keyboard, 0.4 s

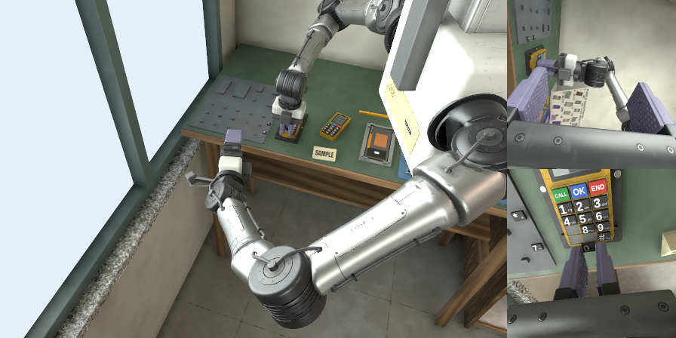R 119 876 968, 0 100 0, 95 0 -31, 14. L -39 742 741, 9 0 100, 0 -100 0, 94. Base. Camera 1787, 1 74 67, 100 -1 0

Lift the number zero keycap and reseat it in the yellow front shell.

R> d1 f8 e1 x4
